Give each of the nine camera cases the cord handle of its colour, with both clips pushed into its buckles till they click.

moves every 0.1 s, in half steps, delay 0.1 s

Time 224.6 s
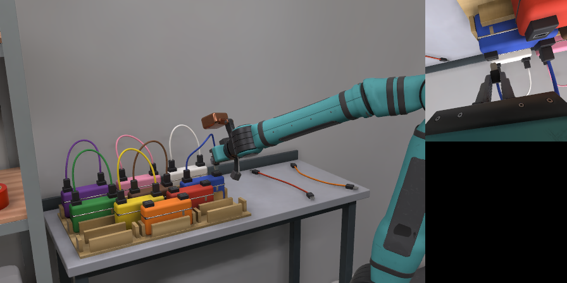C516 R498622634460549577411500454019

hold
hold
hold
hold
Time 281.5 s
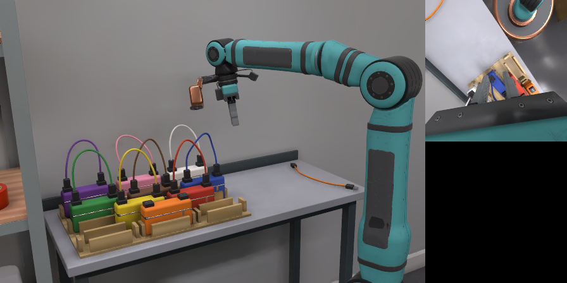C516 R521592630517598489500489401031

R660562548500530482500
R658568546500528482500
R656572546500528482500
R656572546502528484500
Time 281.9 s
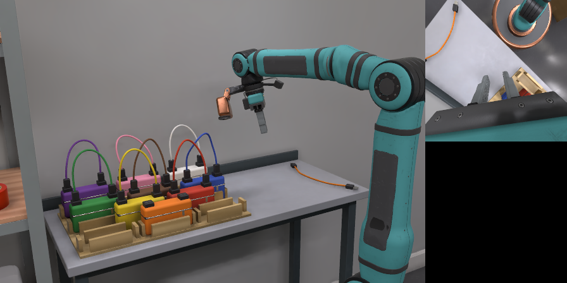C516 R545602638523596485483489402031

R656574548502528484500
R656574546502526484500
R656574546500526482500
R651574545500526482500
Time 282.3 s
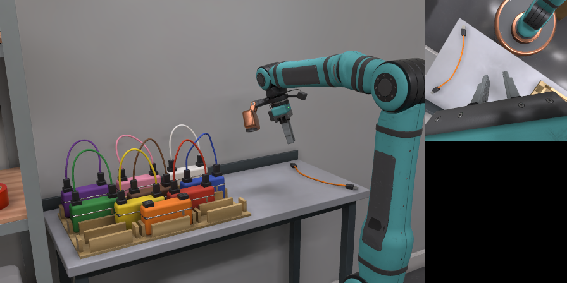C516 R569613645529594482468492406031

R645576543500526484500
R635578541502522484500
R624580538503520486500
R612584535503516488500
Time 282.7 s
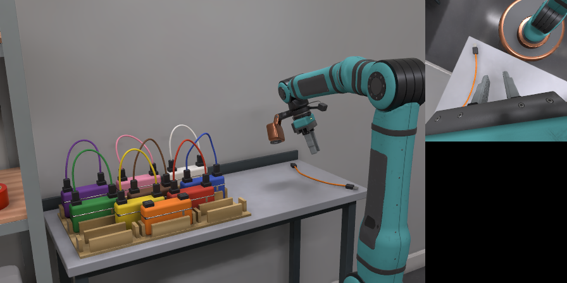C516 R590626652534591477455495411031

R602586532503514490500
R587584527503512490500
R575576523503510492500
R560562518501508492500
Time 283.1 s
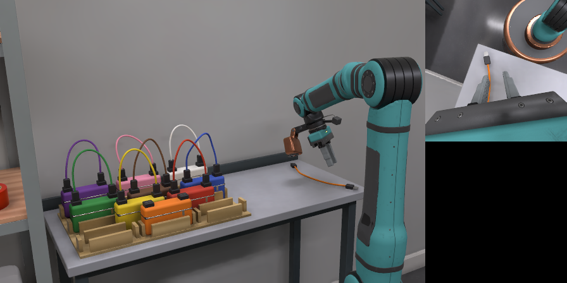C516 R605639657536590476448498415031

R548548513501506494500
R533532509502504496500
hold
hold
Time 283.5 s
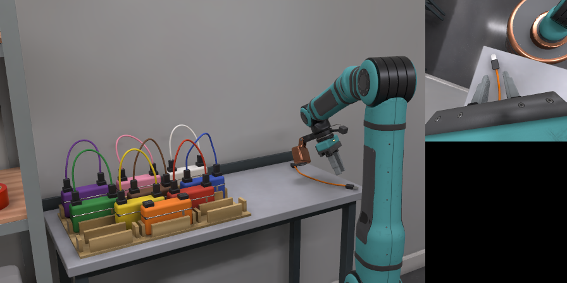C516 R611645659538589475446500416031

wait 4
R500498496
R498500496
hold
hold
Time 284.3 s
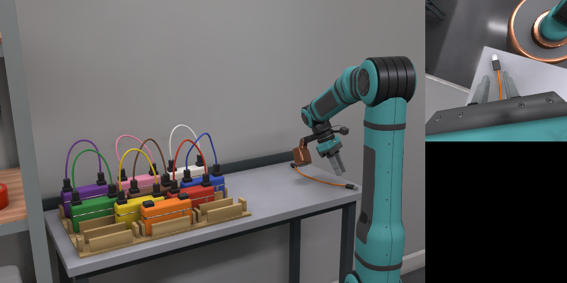C516 R611646659538589475446500416031

hold
hold
R511510487
R524522479
R535540470
